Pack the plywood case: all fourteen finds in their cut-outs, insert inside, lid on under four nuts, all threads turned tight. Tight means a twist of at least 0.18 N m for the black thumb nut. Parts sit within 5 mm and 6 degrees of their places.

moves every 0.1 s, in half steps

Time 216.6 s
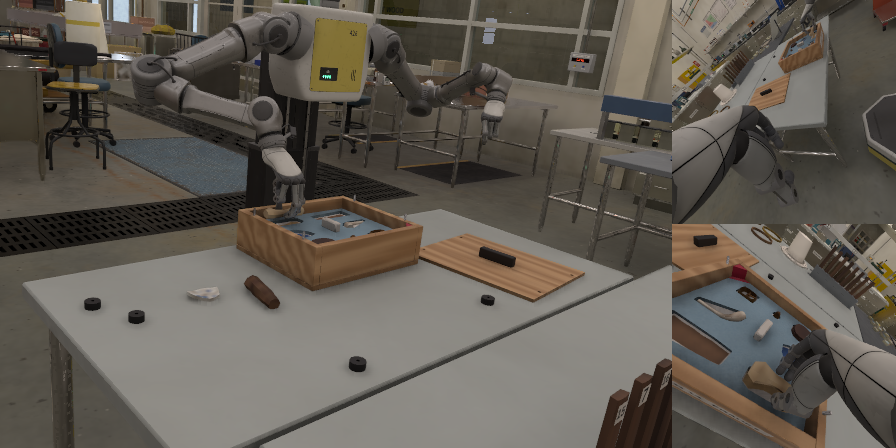C518 R481603610493600507566510425027t515529634i525573635m507572636r489547560e385539659 L637576782500600500522500598023t515476623i517422624m507453580r489457571e589554864

R499510499t497518495
R498516496t497518495
R499518499t496518495
R499512501t498509498i500496499m500495499
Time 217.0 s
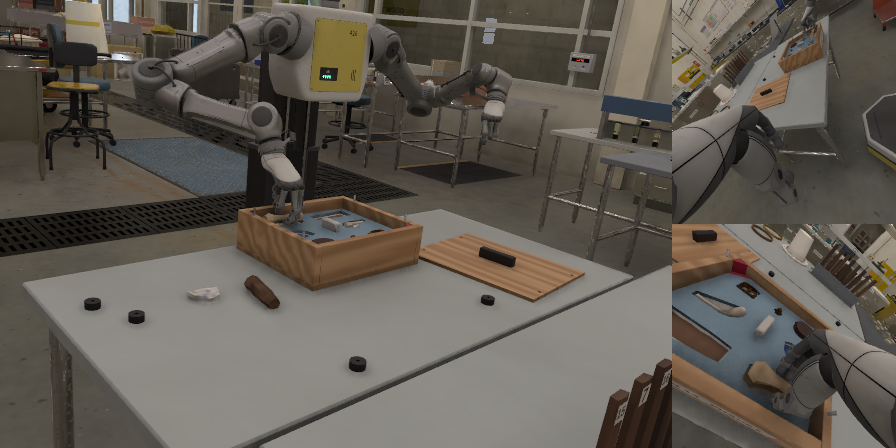C518 R481607610493600507566510425027t515529634i525573635m507572636r489547560e386541660 L637576782500600500522500598023t515476623i517422624m507453580r489457571e589554864

Rt500501500i500499500m500499500
Rt500499500i500501500m500501500
hold
Rt500500499i500501500m500501500
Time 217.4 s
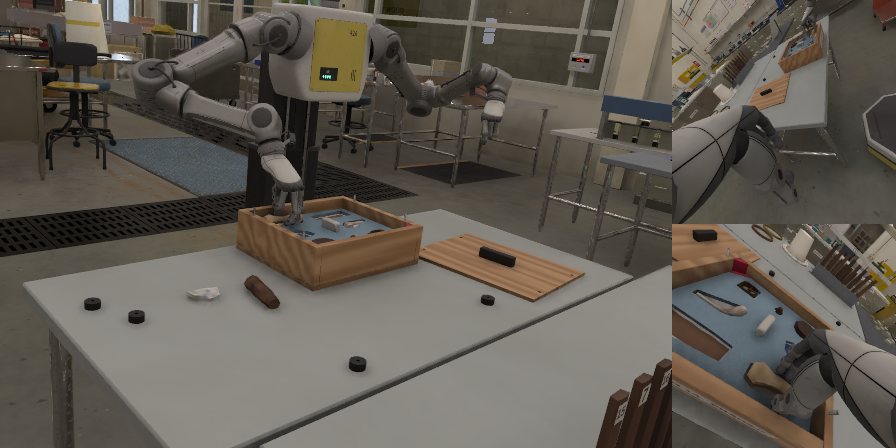C518 R481607610493600507566510425031t515527635i526574635m507573636r489547560e386542660 L637576782500600500522500598023t515476623i517422624m507453580r489457571e589554864

Rt500499500i500501500m500501500
Rt500497500i500503500m500504500
Rm500504499
Rt500499500i500501500m500502500r500498504
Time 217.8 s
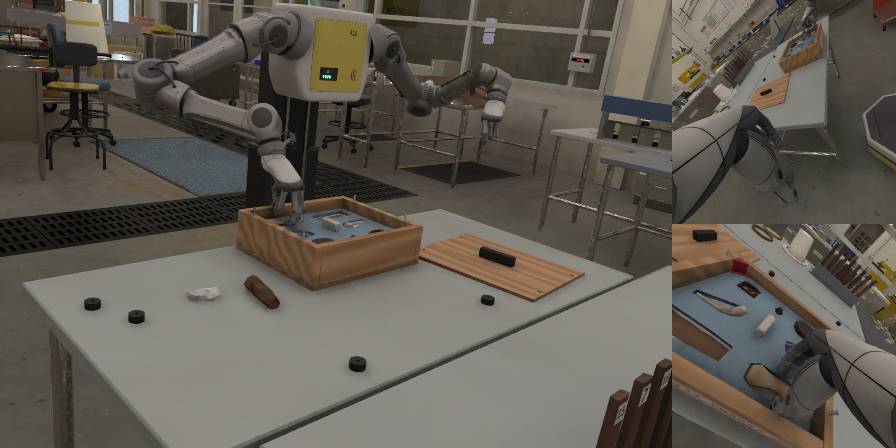C518 R481607610493600507566510425036t514525634i526577636m507577636r489547560e386542660 L637576782500600500522500598023t515476623i517422624m507453580r489457571e589554864

Rr500499506
R500498500m500499500r500499506
R501498499r500499506
R501498499r500498505
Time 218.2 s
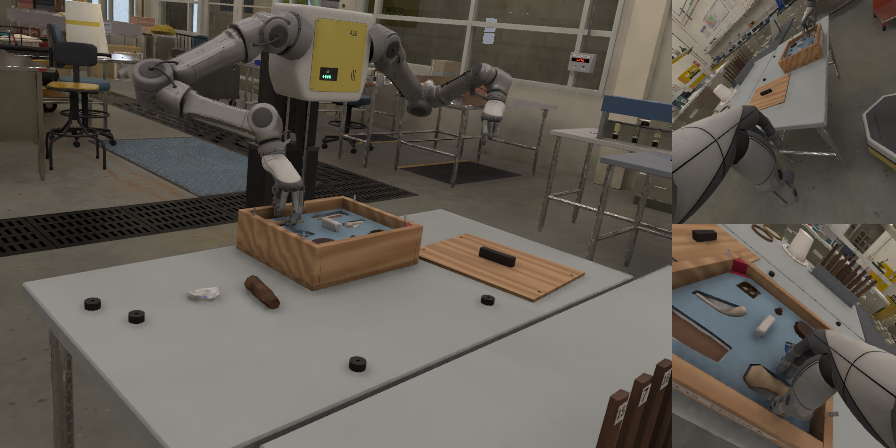C518 R481607610493600507566510425035t514525634i526576635m507576635r489544569e386542660 L637576782500600500522500598023t515476623i517422624m507453580r489457571e589554864

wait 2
Rr500500501
hold
R499494501
R499486501
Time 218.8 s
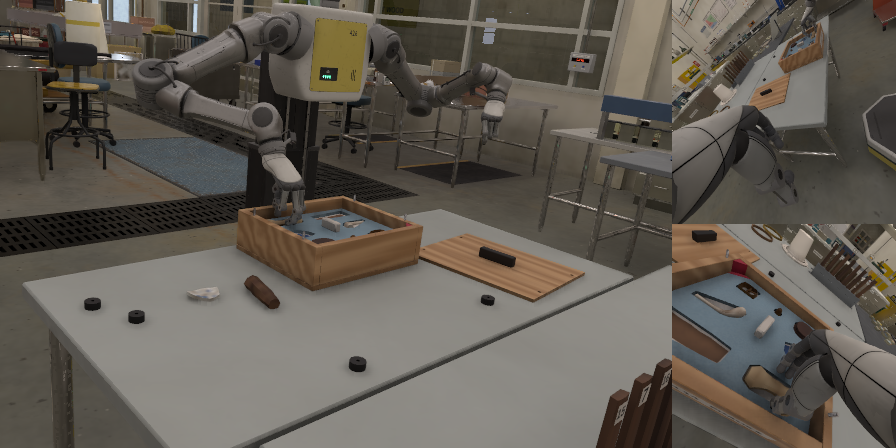C518 R481606610493600507566510425035t514525634i526576635m507576635r489543571e387542659 L637576782500600500522500598023t515476623i517422624m507453580r489457571e589554864

R499472501
R499454501
R499442499
R499440501
